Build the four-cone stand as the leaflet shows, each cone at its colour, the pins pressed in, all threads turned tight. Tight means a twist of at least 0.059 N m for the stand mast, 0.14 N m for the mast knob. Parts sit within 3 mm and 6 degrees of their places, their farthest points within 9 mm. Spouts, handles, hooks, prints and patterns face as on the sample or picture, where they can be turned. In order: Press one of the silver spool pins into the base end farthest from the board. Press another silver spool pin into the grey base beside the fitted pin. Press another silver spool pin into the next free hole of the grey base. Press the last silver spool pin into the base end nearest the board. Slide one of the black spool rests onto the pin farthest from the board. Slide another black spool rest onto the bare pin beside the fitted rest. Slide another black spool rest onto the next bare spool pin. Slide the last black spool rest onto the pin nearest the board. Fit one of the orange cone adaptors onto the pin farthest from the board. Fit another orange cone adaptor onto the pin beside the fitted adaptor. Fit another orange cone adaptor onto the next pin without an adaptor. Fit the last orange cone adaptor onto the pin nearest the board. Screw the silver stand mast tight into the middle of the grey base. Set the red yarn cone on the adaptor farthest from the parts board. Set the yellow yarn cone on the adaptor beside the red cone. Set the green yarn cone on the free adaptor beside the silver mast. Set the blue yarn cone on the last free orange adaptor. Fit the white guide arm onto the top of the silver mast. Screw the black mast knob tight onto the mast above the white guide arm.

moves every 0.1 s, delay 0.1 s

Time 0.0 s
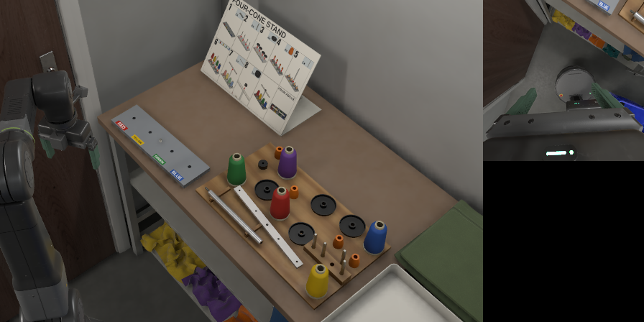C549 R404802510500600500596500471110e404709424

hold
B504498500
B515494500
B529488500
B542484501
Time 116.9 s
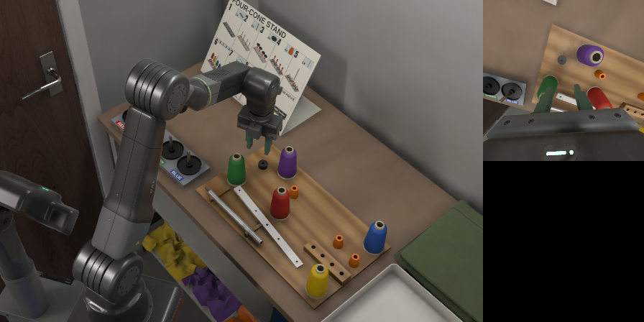C549 R523834545500600500589500455041e467726491

R544512472500508500500
R537523476499508499500
R529530481500507499500
R516529489500504499500
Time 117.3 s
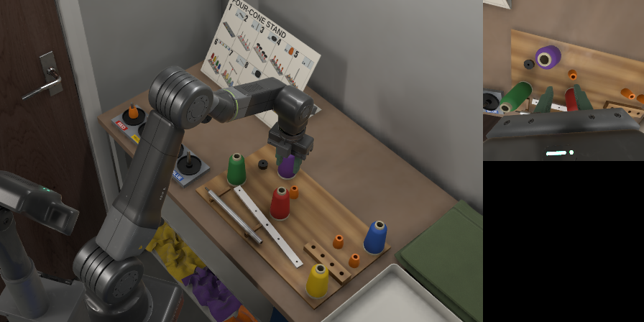C549 R541842534499600500583500444041e478732491

R505523495
R499512499
hold
hold
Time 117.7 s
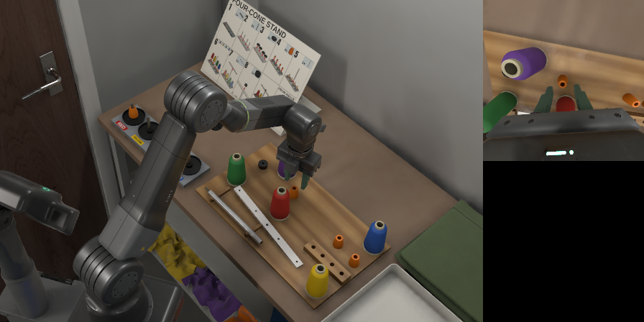C549 R544850532500600500582500443041e481735493

hold
hold
R498499500
R497499500
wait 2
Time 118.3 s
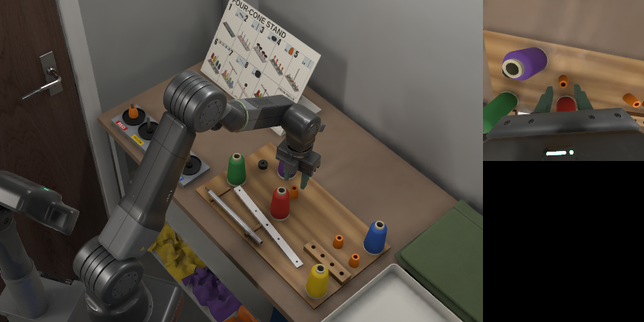C549 R543850532500600500582500443041e481734493

hold
R499507499500501500500
R499516499
R499522500
R498522500
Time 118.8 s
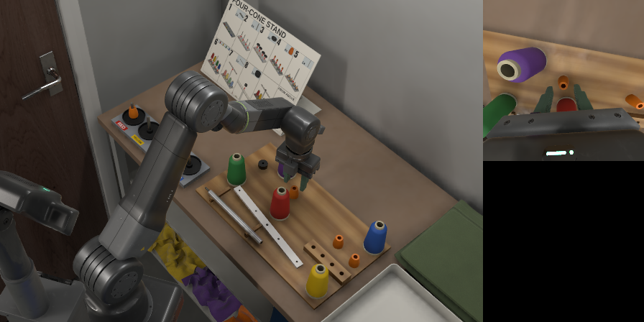C549 R544855532500600500581500442041e483737495

R498518499
R499513499
R500506499
hold
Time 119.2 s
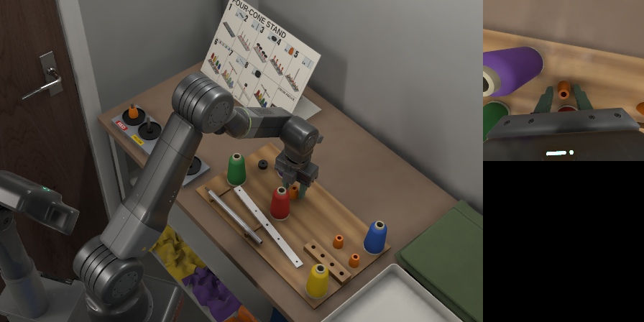C549 R543862532500600500581500442041e485740497

hold
hold
R499499500500500500483
hold
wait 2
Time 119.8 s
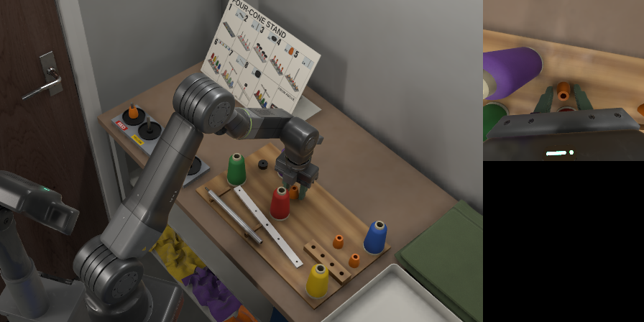C549 R544862532500600500581500442035e485740497

hold
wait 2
R498499499500500500496
hold
R499499500
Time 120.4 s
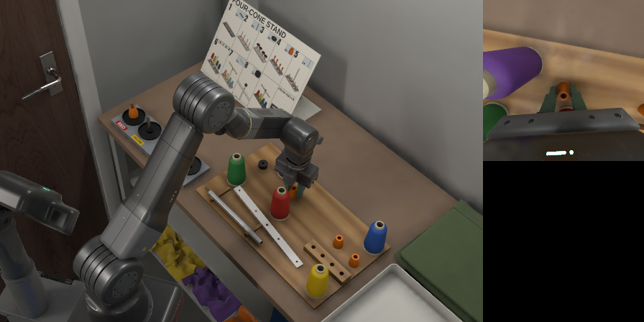C549 R543862532500600500581500442027e485740497

hold
R499494499
R499486499
R498473500500498500500
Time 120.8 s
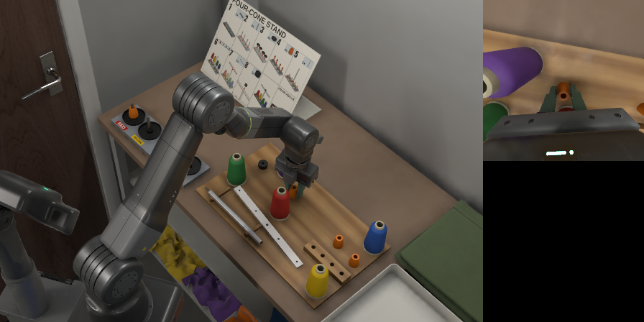C549 R543860532500600500581500442027e484739497

R497461501500496500500
R490455504500494500500
R481454510500493500500
R470460516500493500500
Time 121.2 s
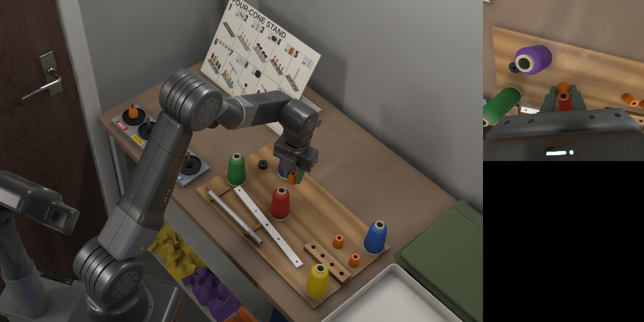C549 R539842534500600500586500449027e476731491

R462469520500492500500
R457479523500492500500
R454486524500492500500
R453490525500492500500
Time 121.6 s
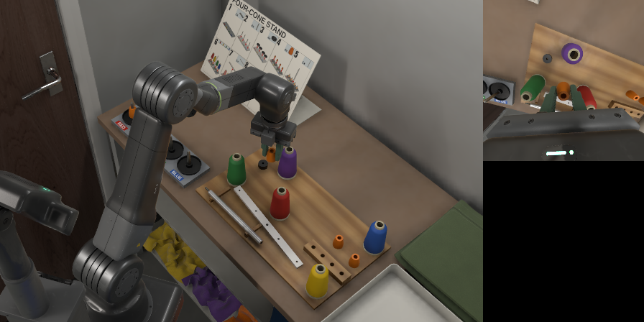C549 R522832544501600500591499459027e464725490

R452494525500492501500
R452496525500493501500
R452497525501493501500
R452497525501492500500
